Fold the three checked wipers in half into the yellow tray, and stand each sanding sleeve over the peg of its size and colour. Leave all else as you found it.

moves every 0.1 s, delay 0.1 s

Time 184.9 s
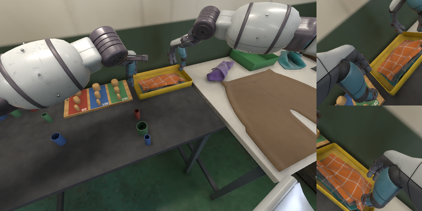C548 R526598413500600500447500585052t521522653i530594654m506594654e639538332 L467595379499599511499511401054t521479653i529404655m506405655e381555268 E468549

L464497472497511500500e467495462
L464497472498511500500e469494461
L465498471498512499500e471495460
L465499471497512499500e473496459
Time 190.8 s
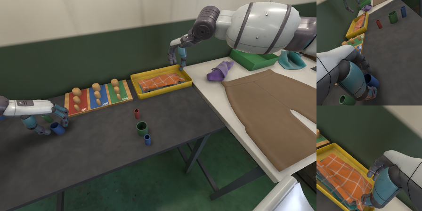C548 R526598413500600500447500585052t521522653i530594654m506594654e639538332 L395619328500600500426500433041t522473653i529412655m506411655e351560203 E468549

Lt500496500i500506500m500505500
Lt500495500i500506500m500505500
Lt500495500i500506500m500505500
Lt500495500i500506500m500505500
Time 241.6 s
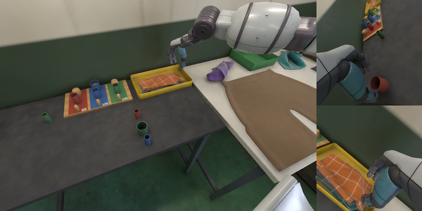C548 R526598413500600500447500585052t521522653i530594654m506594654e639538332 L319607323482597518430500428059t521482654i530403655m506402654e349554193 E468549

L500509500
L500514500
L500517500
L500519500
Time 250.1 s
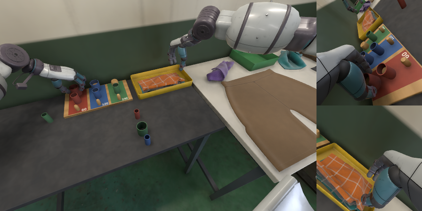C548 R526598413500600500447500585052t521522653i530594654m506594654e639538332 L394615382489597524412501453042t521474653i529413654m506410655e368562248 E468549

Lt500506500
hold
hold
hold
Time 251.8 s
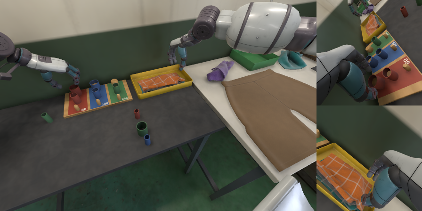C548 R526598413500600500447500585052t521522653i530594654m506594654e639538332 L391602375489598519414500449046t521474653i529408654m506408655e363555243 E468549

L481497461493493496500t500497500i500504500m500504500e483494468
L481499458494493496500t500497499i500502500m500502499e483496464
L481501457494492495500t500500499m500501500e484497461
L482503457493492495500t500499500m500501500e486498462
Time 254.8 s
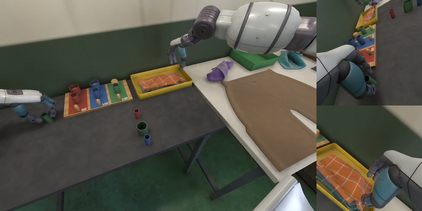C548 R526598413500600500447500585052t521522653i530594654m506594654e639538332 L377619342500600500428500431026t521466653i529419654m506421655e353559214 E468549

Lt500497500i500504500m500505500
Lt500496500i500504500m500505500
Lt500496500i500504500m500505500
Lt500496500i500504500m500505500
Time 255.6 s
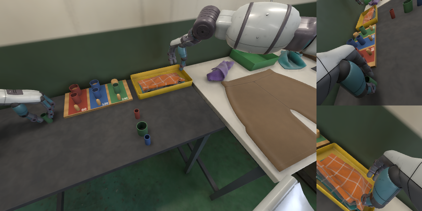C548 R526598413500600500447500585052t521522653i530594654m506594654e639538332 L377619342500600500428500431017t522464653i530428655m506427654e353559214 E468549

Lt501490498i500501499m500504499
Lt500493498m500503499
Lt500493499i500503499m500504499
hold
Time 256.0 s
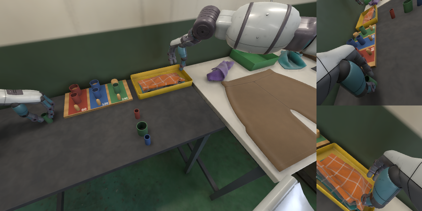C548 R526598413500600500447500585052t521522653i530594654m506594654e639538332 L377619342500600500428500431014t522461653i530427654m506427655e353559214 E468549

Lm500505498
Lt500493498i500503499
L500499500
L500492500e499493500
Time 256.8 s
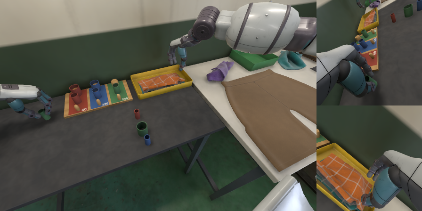C548 R526599413500600500447500585052t521522653i530594654m506594654e639538332 L379609343500600501427501432013t522461653i530427654m506428655e353556214 E468549

L528475511501505500500e502490515
L534484514500504500500e504492519
L537492515500503500500i499504499m500506498e506498522
L538496516e507500522
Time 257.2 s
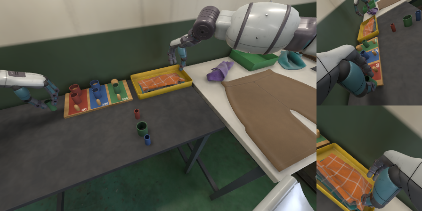C548 R526599413500600500447500585052t521522653i530594654m506594654e639538332 L392602348500600502423501436013t522461653i530428654m506428655e354553222 E468549

L538498516500502499500t500491498m500506497e507500521
L537499516500502499500m501506497e508500523
L538500516500502500500e509501523
L538498517501502500500e510500524
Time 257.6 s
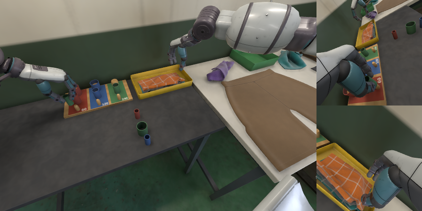C548 R526598413500600500447500585052t521522653i530594654m506594654e639538332 L409601355500600501421501439013t522461653i529428654m506428655e358553232 E468549

L538499516e511500524
L538500516500501500500e512500524
L538500516500502500500e513500525
L538500517e514501526
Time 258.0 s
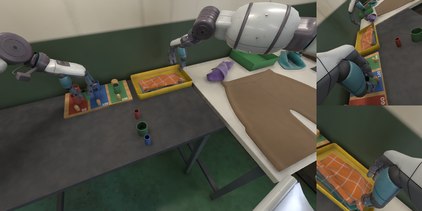C548 R526599413500600500447500585052t521522653i530594654m506594654e639539332 L425601363500600501420501440013t522461653i529428654m506428655e363553243 E468549

L538499517501501500500e514501524
L538499517501502500500e516500526
L536500516e517500526
L533504514500502499500e516502522
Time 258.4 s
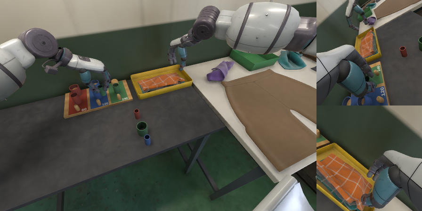C548 R526598413500600500447500585052t521522653i530594654m506594654e639538332 L441601370500600501418501442013t522461653i529428654m506428655e369553255 E468549

L527508512
L521510510501501500500
L514508507501501500500
L507504503
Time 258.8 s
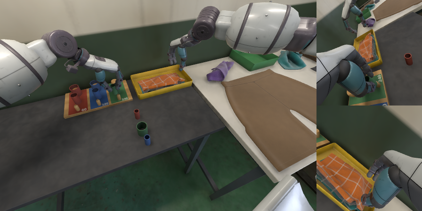C548 R526599413500600500447500585052t521522653i530594654m506594654e639538332 L450604374500600502417501444013t522461653i529428654m506428655e375555261 E468549

hold
L501500500
hold
Lt499491497i500503499
L500501500
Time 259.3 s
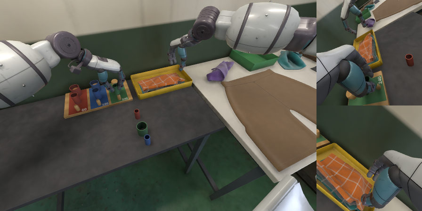C548 R526599413500600500447500585052t521522653i530594654m506594654e639539332 L451605375501600502417502444013t522461653i529428654m506428655e375555261 E468549

L500503500
L500504500
L500504500
L500504500
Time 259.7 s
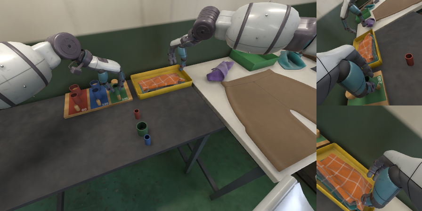C548 R526599413500600500447500585052t521522653i530594654m506594654e639539332 L451606375501600502417502444013t522461653i530428654m506428655e375556261 E468549

L500504500
L500505500
L500507500
L500508500
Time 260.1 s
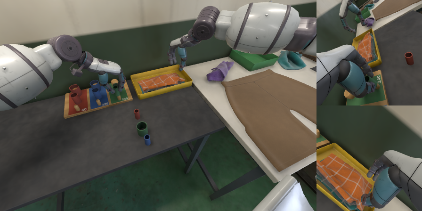C548 R526599413500600500447500585052t521522653i530594654m506594654e639539332 L451608375501600502417502444013t522461653i530428654m506428655e375557261 E468549

L500508500
L500508500
L500509500
L500509500e500500501
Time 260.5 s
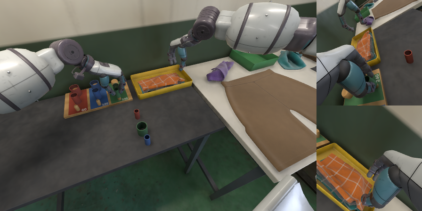C548 R526599413500600500447500585052t521522653i530594654m506594654e639539332 L451611375501600502417502444013t522461653i530428654m506428655e376559261 E468549

L500508500
L499504500
hold
hold
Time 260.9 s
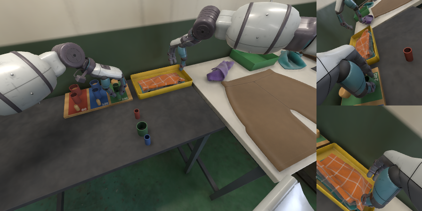C548 R526598413500600500447500585052t521522653i530594654m506594654e639538332 L451614375501600502417502444013t522461653i530428654m506428655e376559261 E468549

Lt499493499i500502500m500505498
Lt500498500i500501500m500502500
Lt500501500i500500499m500499500
Li500499500
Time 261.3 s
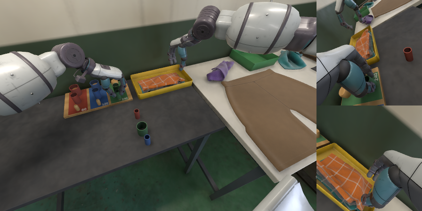C548 R526598413500600500447500585052t521522653i530594654m506594654e639538332 L451614375501600502417502444014t522462653i530427655m506428655e376559261 E468549

Lt500501500i500499500
Li500498500m500499499
Lt500503500i500497500m500497500
Lt500507500i500491500m500491500
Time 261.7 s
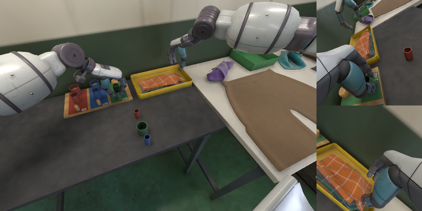C548 R526598413500600500447500585052t521522653i530594654m506594654e639538332 L451614375501600502417502444018t522464653i530426654m506426655e376559261 E468549

Lt500510500i500488500m500486500
Lt500507500m500489500
Lt500502500m500495500
hold
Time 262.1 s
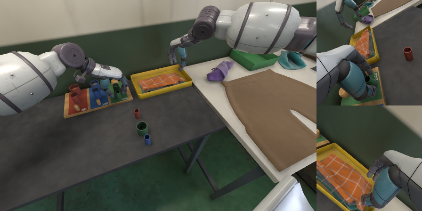C548 R526598413500600500447500585052t521522653i530594654m506594654e639538332 L451614375501600502417502444039t522472653i530414654m506413655e376559261 E468549

hold
hold
L500490500
L500480500
L500475500
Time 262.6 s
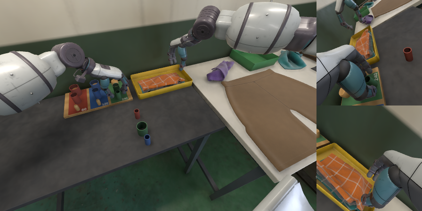C548 R526598413500600500447500585052t521522653i530594654m506594654e639538332 L451611375501600502417502444038t522471653i530413654m506413655e375557261 E468549

L500477499
L500485500
hold
hold
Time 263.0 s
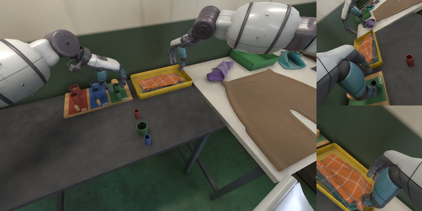C548 R526598413500600500447500585052t521522653i530594654m506594654e639538332 L451603375500600502417502444038t522471653i530413654m506413655e375555262 E468549

hold
L506498492
L514497484499499500500e495494495
L522497475e494492494
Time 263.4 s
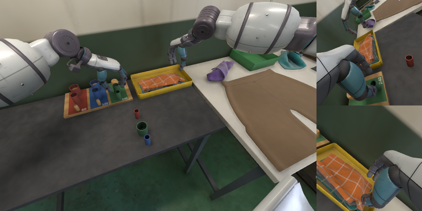C548 R526598413500600500447500585052t521522653i530594654m506594654e639538332 L453603372501600502417501444038t522471653i530413654m506413655e374554260 E468549

L528497469498499501500e493494492
L531499466498498500500e494497493
L532501467499498500500e495498494
L533504467500498500500e496499495
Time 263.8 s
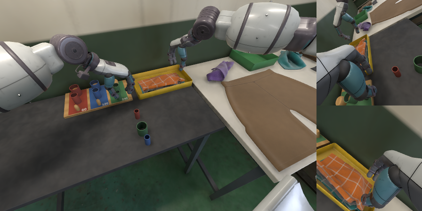C548 R526599413500600500447500585052t521522653i530594654m506594654e639538332 L465602360500600500419500441038t522471653i530413654m506413655e371552258 E468549

L531507469e498501497
L523509477499499499500
L513511486
L506509494
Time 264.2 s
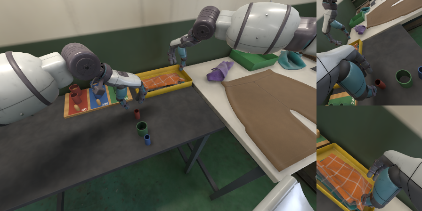C548 R526599413500600500447500585052t521522653i530594654m506594654e639539332 L476606349500600500420500440038t522471653i530413654m506413655e371553257 E468549

hold
hold
hold
L500503501
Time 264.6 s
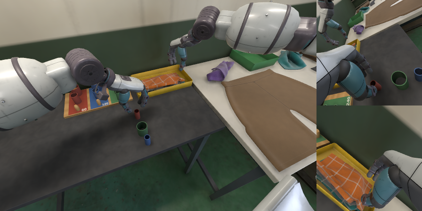C548 R526599413500600500447500585052t521522653i530594654m506594654e639538332 L477607348500600499420500440038t522471653i530413654m506413655e371554257 E468549

L500508502
L500514502
L500518501
L500519500
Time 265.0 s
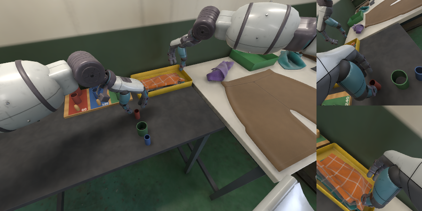C548 R526599413500600500447500585052t521522653i530594654m506594654e639538332 L477612348500600499420500440038t522471653i530413654m506413655e372557257 E468549

L500518500e501507499
L500514500e500504499
L500510499
L500505500
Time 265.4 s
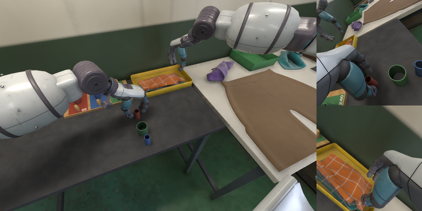C548 R526599413500600500447500585052t521522653i530594654m506594654e639538332 L477618348500600499420500440038t522471653i530413654m506413655e372560256 E468549

hold
hold
hold
Lt500495500i500502501m500504500
Lt500493500i500504501m500506500
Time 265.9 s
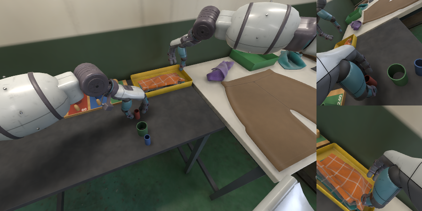C548 R526598413500600500447500585052t521522653i530594654m506594654e639538332 L477619349500600499420500440037t522471653i530413654m506414655e372560256 E468549

Li500504500
Lt499495500i500506500m500506500
Lt499496500i500507500m500506500
Lt500496500m500506500
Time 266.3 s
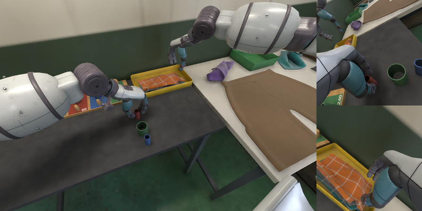C548 R526599413500600500447500585052t521522653i530594654m506594654e639538332 L477619349500600500420500440022t521463653i530420655m506422655e372560256 E468549

Lt500495500i500507500m500506500
Lt500495500i500507500m500506500
Lt500500499i500507500m500501500
Lt500496499i500503499m500501499
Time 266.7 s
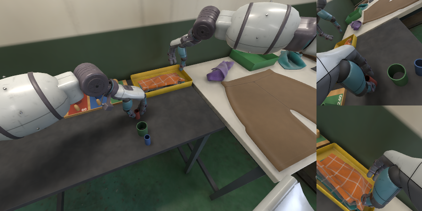C548 R526599413500600500447500585052t521522653i530594654m506594654e639538332 L477619349500600500420500440015t521462654i530426656m506427655e372560256 E468549

Lt501492498i500503498m500502499
Lt501491498m500502499
Li500504498
Lt500492498i500505498m501504498
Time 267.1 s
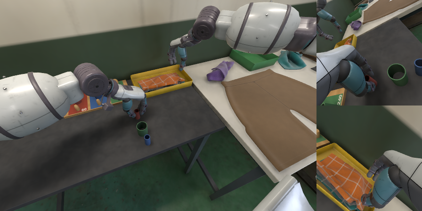C548 R526599413500600500447500585052t521522653i530594654m506594654e639538332 L477619349500600500420500440014t522460653i530426655m505426655e372560256 E468549

hold
hold
L500491500501500500500
L499482499
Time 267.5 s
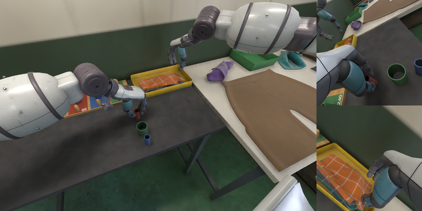C548 R526599413500600500447500585052t521522653i530594654m506594654e639538332 L477618348500600500420500440013t522460653i530426654m506426655e372559256 E468549

L494474499501501500500
L488472500502501500500
L477474501502501500500e488485487
L467480500501501500500e485488481
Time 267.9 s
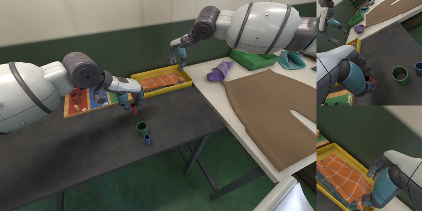C548 R526599413500600500447500585052t521522653i530594654m506594654e639538332 L472607348500600503419502441013t522460653i530426654m506426655e369554253 E468549

L461487501501501500500e485492479
L460492503t501491498i499505499e487496480
L459494504500501500500e489498481
L459496505e490499482
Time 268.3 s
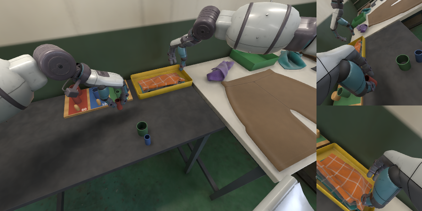C548 R526598413500600500447500585052t521522653i530594654m506594654e639538332 L455602349500600504418503442013t522460653i530426655m506426655e363552244 E468549

L459498506e492499485
L459498506t500492498e493500486
L458498506t500493498e494500487
L459499506500501500500t500492498e495500489
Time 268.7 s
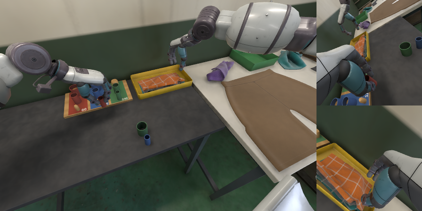C548 R526599413500600500447500585052t521522653i530594654m506594654e639538332 L437601351501600504418503442013t522460653i530426655m506426655e360552237 E468549

L459499507t500491498
L459499507t500492498
L459500507t500491498
L460501507500501501500t500490497i500506498
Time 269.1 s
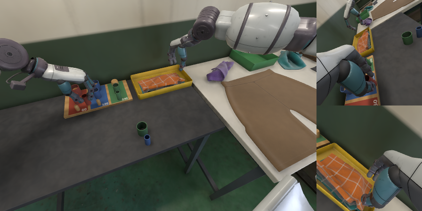C548 R526599413500600500447500585052t521522653i530594654m506594654e639539332 L419601354501600504418503443013t522460653i530426655m506426655e358553233 E468549

L464504505t500491498e498499497
L470508504t500490497e499500498
L477509503m500505498e500502500
L485508503
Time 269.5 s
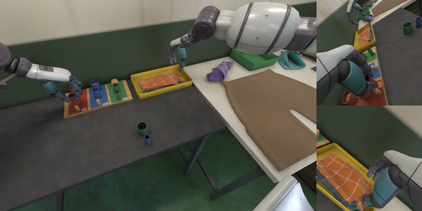C548 R526598413500600500447500585052t521522653i530594654m506594654e639538332 L406603356501600504417503444013t522460653i530427655m506426655e358554232 E468549

L492506501t500493498i499504499m500504499
hold
hold
L501500500
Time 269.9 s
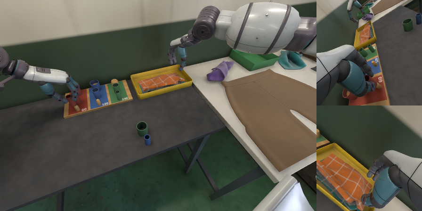C548 R526599413500600500447500585052t521522653i530594654m506594654e639538332 L404605356501600504417503444013t522460653i530426655m506427655e358554232 E468549

hold
L501502500499500500500
L500503500
L500504500
